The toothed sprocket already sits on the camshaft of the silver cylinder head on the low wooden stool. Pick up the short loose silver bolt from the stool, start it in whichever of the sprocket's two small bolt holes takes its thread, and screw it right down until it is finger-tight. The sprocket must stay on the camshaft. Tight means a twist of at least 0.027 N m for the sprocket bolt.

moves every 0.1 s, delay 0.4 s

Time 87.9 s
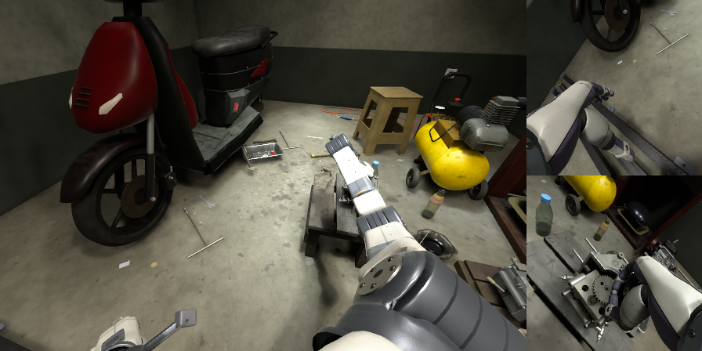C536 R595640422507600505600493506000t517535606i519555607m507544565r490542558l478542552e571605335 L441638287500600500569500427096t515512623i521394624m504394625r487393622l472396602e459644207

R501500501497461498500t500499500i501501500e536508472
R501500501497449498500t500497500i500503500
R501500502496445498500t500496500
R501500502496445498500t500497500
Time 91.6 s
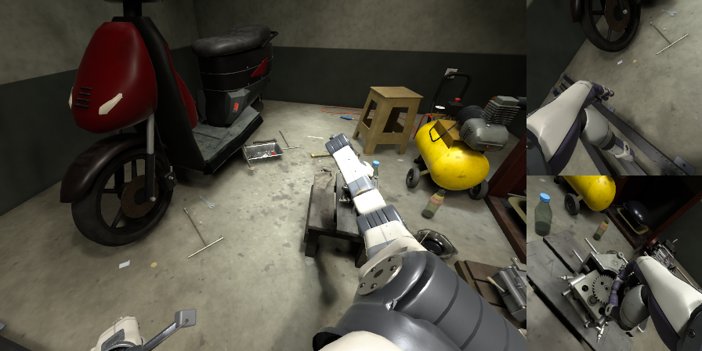C536 R594639422507600505600493507000t517535606i520554608m507545563r490543556l478542551e571604335 L440638287500600500569500427096t515512623i521394624m504394625r487393622l472396602e459644207

R501500501496449497500
R500500501496445497500t501500500i500504500m500499503r500499502l500498502
R500500501496446498500t500502500i499503500m500499506r500499504l500499503
R500499501497451498500r500497505l501498506
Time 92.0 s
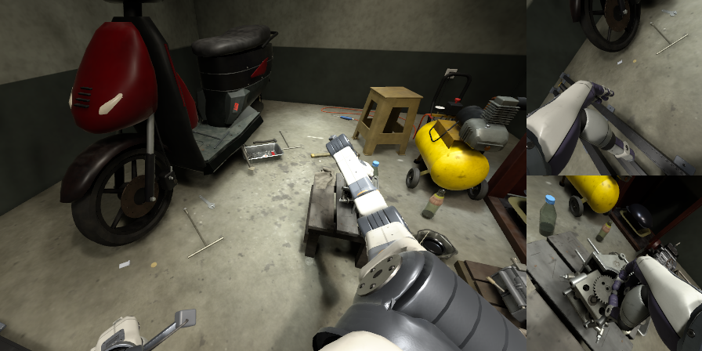C536 R595640423507600505598492517002t517533607i519556608m507545563r490543556l478542551e573606333 L441638287500600500569500427096t515512623i521394624m504394625r487393622l472396602e459644207

R500499501499468499500m500500506r500497504
Rm500500505r500498503l500500503
Rm499500504r500500502l500500502
Rm499500503r500500502
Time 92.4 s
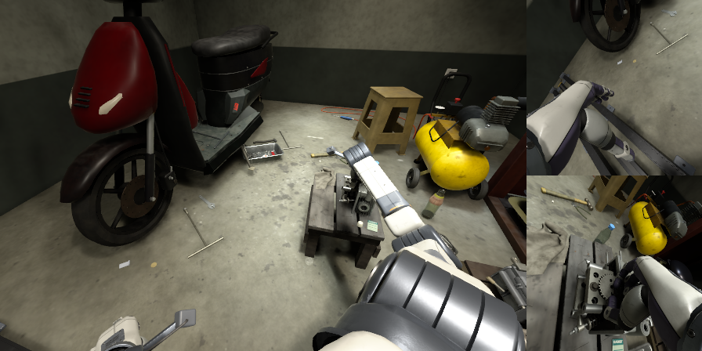C536 R595640423508600504562492578006t518531607i519561608m507544566r490542558l478541552e589606320 L441638287500600500569500427096t515512623i521394624m504394625r487393622l472396602e459644207

Rr500500502
Rt500505500i500494500m500500501r500501503l501499502
hold
Ri501494500
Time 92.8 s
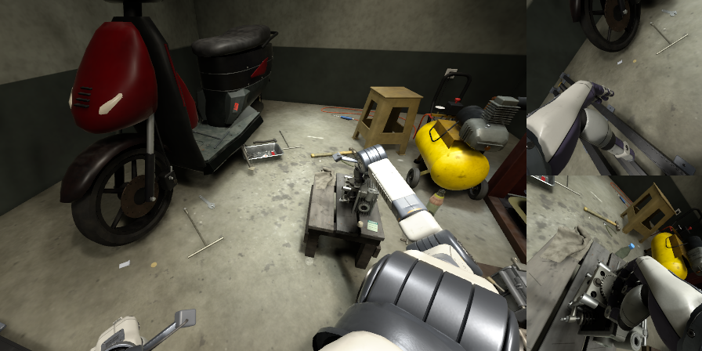C536 R595639423507600505537492593005t517532607i518561608m507544572r490539562l478540557e593605316 L441638287500600500569500427096t515512623i521394624m504394625r487393622l472396602e459644207

Rt501498499i501494499
Rt501499499i501498499
Rt501502497i501497497m500500499r500500499l500500499
Rt501506497i501495496m500500497r500500497l500500497
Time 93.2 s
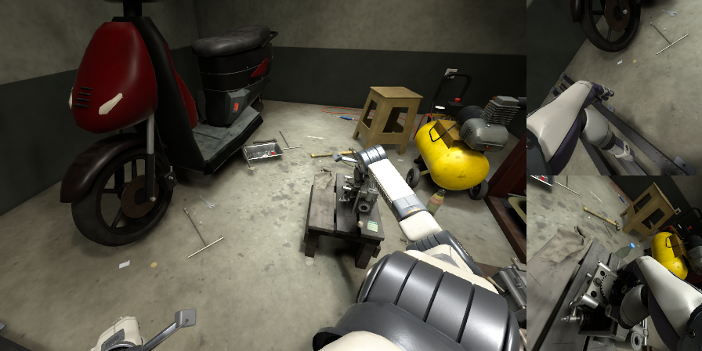C536 R595640423507600505538492592000t517535607i518557609m506544574r490540566l479539560e593605316 L441638287500600500569500427096t515512623i521394624m504394625r487393622l472396602e459644207

R500500500t500506497l501500497
R500500500500510500500t500506498i500494497m500500497r500500497
R500500499502529502500m500500497r500500497l501501497
R500500498503546503500m500500497e477504521
R500500498504554503500i501494497m500500497r500500497l500500498
R499500498503555502500m500500497r500500497l500500498
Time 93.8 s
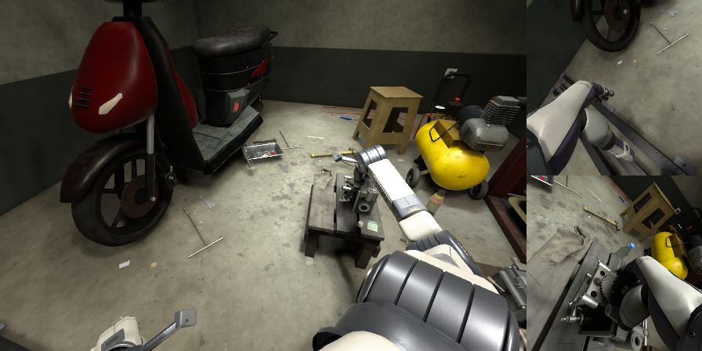C536 R595640423507600505538492592000t518535606i519555608m506544572r490540564l479539558e593605316 L441638287500600500569500427096t515512623i521394624m504394625r487393622l472396602e459644207

R499500499503553502500
R499499499502541501500m500500497r500501498l500501498
R499499499501522500500
hold
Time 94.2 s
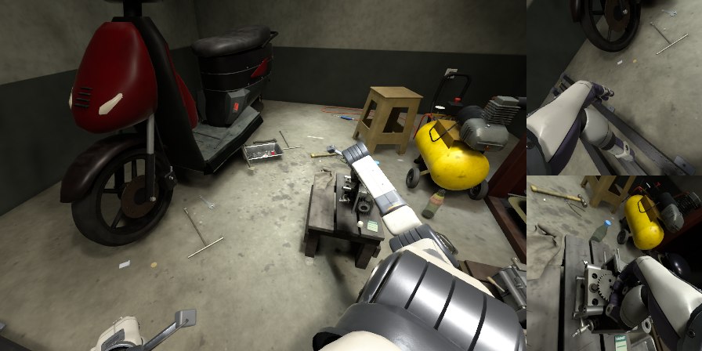C536 R595640423506600505580492559000t517535606i519554608m506544568r490540560l479540555e584607324 L441638287500600500569500427096t515512623i521394624m504394625r487393622l472396602e459644207

Rm500501498r500501499l500501499
hold
R500500500500496500500t501504498i501496498m500501499
R500500501499480500500t500501499i500498499m500500501
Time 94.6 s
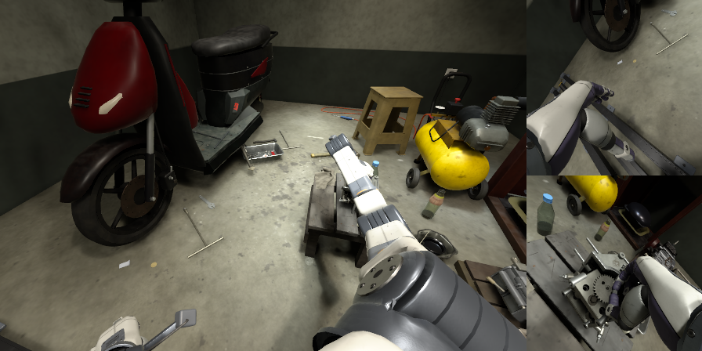C536 R594640422507600505599492509000t517535606i519554608m506544565r490541558l479540552e571604335 L441638287500600500569500427096t515512623i521394624m504394625r487393622l472396602e459643207

R501500501498461499500t500499500i500501500m500499501r500499501l500499501
R501500501497449498500t500497501i500503500m500499501e545506464
R500500501496446497500t500496500i500504500
R500499502496445497500t500497500
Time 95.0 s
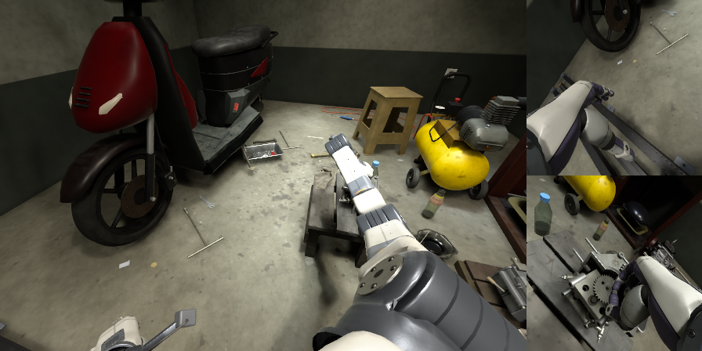C536 R594640422508600504599492508000t517535606i519555608m506545563r490542557l478541551e571604335 L441638287500600500569500427096t515512623i521394624m504394625r487393622l472396602e459644207

R500499502497450498500
R500498502499467499500
Rt500502500i499502500m500499505r500500503l500500502
Rm500500506r500500504
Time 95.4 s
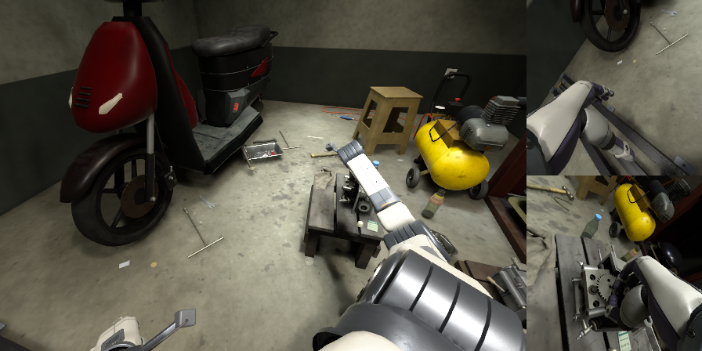C536 R595640423507600504582492557002t517533606i519557608m506544564r491541558l478540552e586606323 L441638287500600500569500427096t515512623i521394624m504394625r487393622l472396602e459644207

Rm500500506r500499504l501499505
Rm500500505r500498503
Rt500505500i501494500m500500505r499500505l501499505
hold
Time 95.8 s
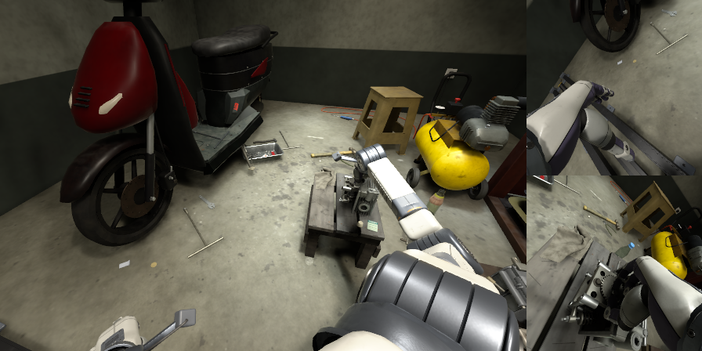C536 R595639423508600505538493592005t517531606i519559608m506544564r491541558l478540552e593605317 L440638287500600500569500427096t515512623i521394624m504394625r487393622l472396602e459644207

R500501500t500499500i501494499
Ri500494499
Rt501500499i500498499
Rt501504498i501497498m500500498r500500498l500500498
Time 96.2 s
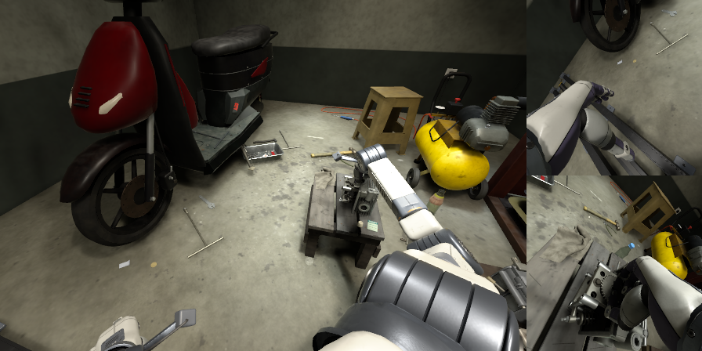C536 R595639423507600505538493592003t517533606i518560608m506543572r490539564l479539558e593605317 L441638287500600500569500427096t515512623i521394624m504394625r487393622l472396602e459643207

Rt501506497i501495496m500500497r500500497
Rt500503499i501497498m500500497l501500497
R500500499501510501500t500501500i500498499m500500497r500500497
R500500499502529502500m500500497r500500497l501500497
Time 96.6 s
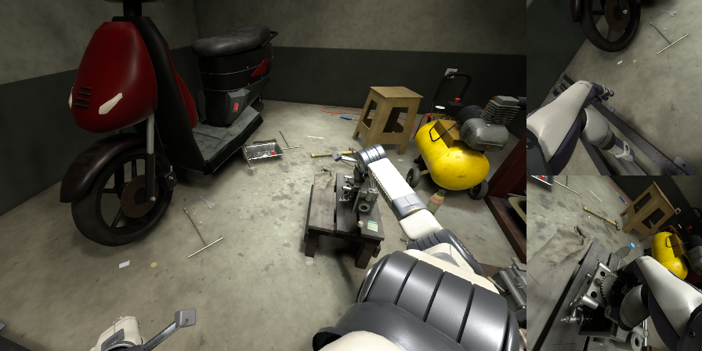C536 R595639423507600505538493592001t517533606i519555609m506543574r490540566l479539560e593605317 L441638287500600500569500427096t515512623i521394624m504394625r487393622l472396602e459643207

R500500498503546502500m500500497r500500497e477504521
R500500498503553502500t500501499m500500497r500501498
R500500498504555502500t500502499i501496498r500501498l500501498
R499500499504554502500m500501498r500501498
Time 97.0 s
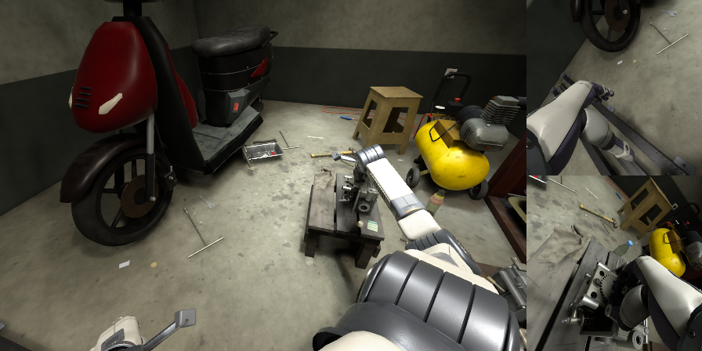C536 R595640423507600505546492588000t518534606i519555608m506543570r490540563l479539557e592605317 L440638287500600500569500427096t515512623i521394624m504394625r487393622l472396602e459644207

R498499499503541501500t500503498m500501498r500501498l500501498
R499499499501522501500m500500497r500501498l500501498
Rm500501497r500501498
Ri501495497
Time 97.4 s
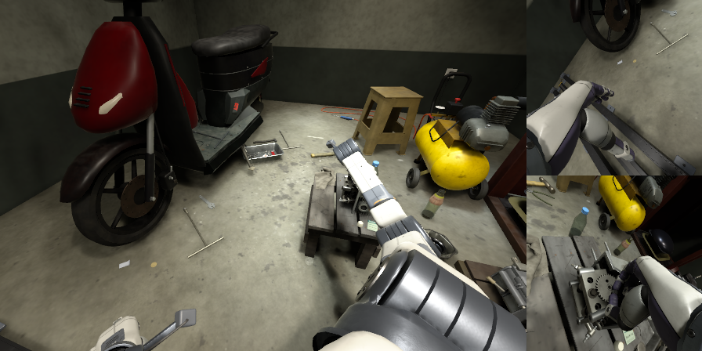C536 R595640423506600505590492543000t518535606i519555608m507543567r490540560l479540555e581606327 L441638287500600500569500427096t515512623i521394624m504394625r487393622l472396602e459643207

Rt501504498i501494497r500501499l500501499
R500500500500496499500t500503499i500496498
R500500501499480499500t500501500i500499500
R501500501497462498500t500499500i500501500r500499501l500499501
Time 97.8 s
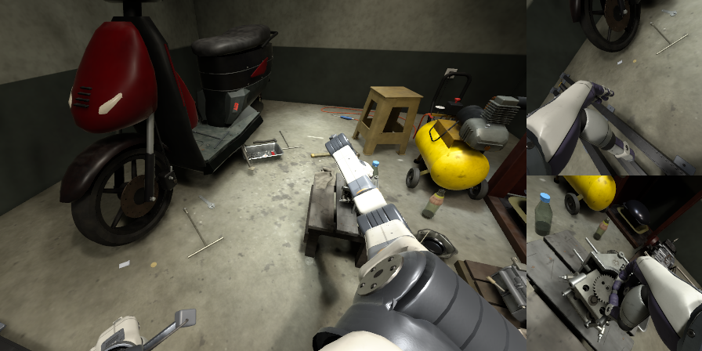C536 R594640422507600505600493506000t518535606i519555608m507545563r490541557l478541552e571604335 L441638287500600500569500427096t515512623i521394624m504394625r487393622l472396602e459643207

R501500501496449498500t500496500i500503500e544504464
R501500501496445497500i500503500
R500499502497446498500
R500499502497450498500t500501500i500503500m500499502
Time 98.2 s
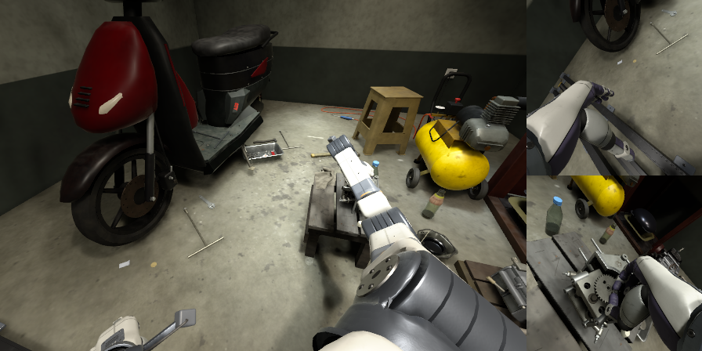C536 R595640423507600505597492524001t518535606i519555608m507545563r490542557l478542551e574605333 L441638287500600500569500427096t515512623i521394624m504394625r487393622l472396602e459643207

R500498501499468499500m500499505r500499504l501499503
Ri499502500m500500506l500499503
R500500500501498500500m500500506l500499503
Rt500500501m500500505r500500502
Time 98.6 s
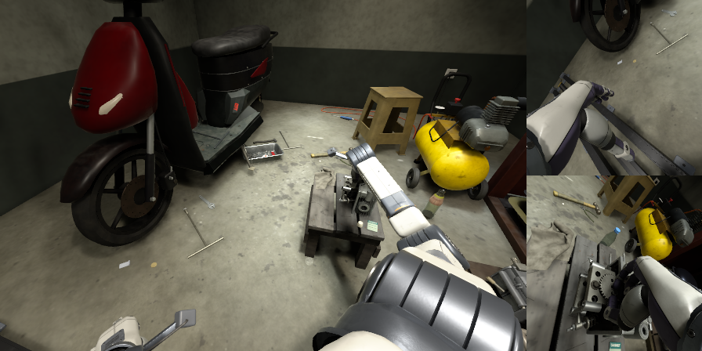C536 R595640423507600504555493583006t518531606i519559608m507545563r490541558l478541552e589606320 L441638287500600500569500427096t515512623i521394624m504394625r487393622l472396602e459644207

R501501500500500500500m500500502r500500502l501500502
Rm500500502r500500502
Rm500500502r500500502l500500502
Rt500505500i501495500m500499503r500500503l500499503
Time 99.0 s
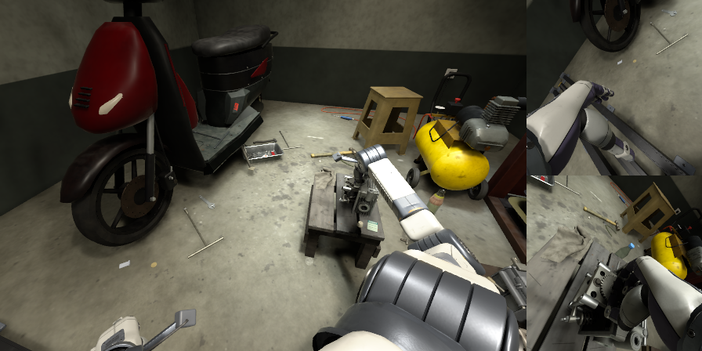C536 R595640423508600505537492592005t518533606i518561608m507544570r490540562l478540556e593605316 L441638287500600500569500427096t515512623i521394624m504394625r487393622l472396602e459644207

hold
Rt500502500i501495500
Rt500498499i500495499
Rt500499499i500499499
Rt500503498i500497498m500500498r500500499l500501499
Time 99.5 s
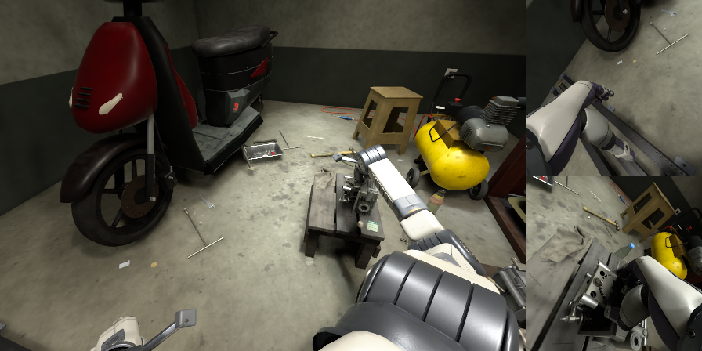C536 R595640423508600505537492592003t518533607i518560608m507544573r490540565l478539558e593605316 L441638287500600500569500427096t515512623i521394624m504394625r487393622l472396602e459644207

Rt501505498i501497498m500500497r500500497l501500497
Rt500502499i500498499m500500497l501500497
R500500500500510501500t500503499i500497499m500500497r500500497l501500497
R500500499502529502500m500500497r500500497
R499501499503546503500m500500497l500501498
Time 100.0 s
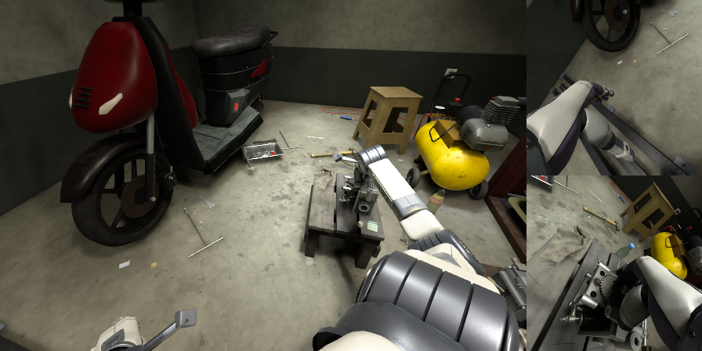C536 R595640423507600505537492592001t517534606i519556608m507543574r490540566l478539560e593605316 L441638287500600500569500427096t515512623i521394624m504394625r487393622l472396602e459644207

R499500498504554503500m500500497r499501498e469502529
R499500498504556502500t501504498i501496498l500501498
R499500499503554502500m500500498r500501498
R499500499502541501500t501505498i501495497m500500497r500501497l500501498
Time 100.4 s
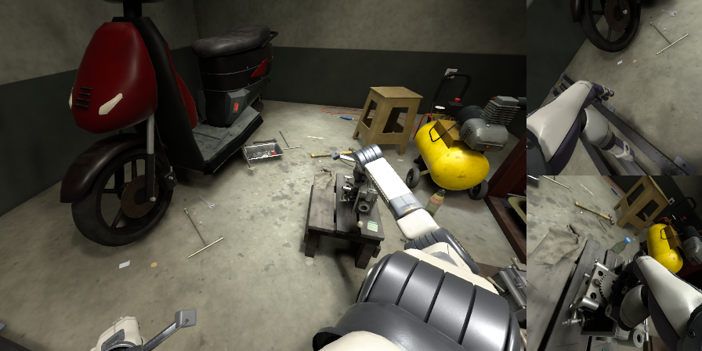C536 R595640423507600505553492585000t517534606i519555608m507543570r491540562l479539556e591606318 L440638287500600500569500427096t515512623i521394624m504394625r487393622l472396602e459644207

R499499499501522500500l500501498
Rt501506498i501494497m500501498r500501498
Rt501504498i501496498m500501498r500501498l500501498
Rt500502499i500498499m500501500r500501499l500500499
